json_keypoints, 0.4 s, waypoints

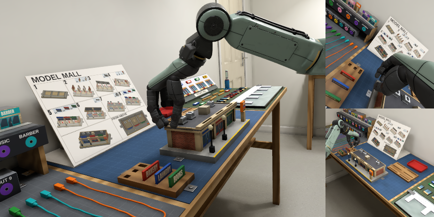R 665 82 116, 2 -1 -100, 94 -35 3, 13, tips 19 40 149, 31 72 150, 8 72 150, -13 48 80. Base. Camera 523 670 281, 24 -95 -21, -97 -23 -10
{"arm": {"points": [661.7, 82.8, 235.7, 649.0, 87.4, 115.3, 680.1, 75.7, 116.1], "thumb": [19.4, 39.8, 148.8], "index": [30.9, 72.2, 149.6], "middle": [7.8, 72.0, 150.0], "ring": [-13.2, 48.1, 80.2]}, "base": [0.0, 0.0, 0.000]}

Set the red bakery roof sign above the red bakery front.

{"arm": {"points": [686.9, 164.6, 190.3, 674.3, 169.0, 69.8, 705.4, 157.6, 70.8], "thumb": [19.3, 39.9, 148.5], "index": [30.9, 72.4, 149.5], "middle": [7.8, 71.7, 149.5], "ring": [-13.2, 48.1, 80.3]}}
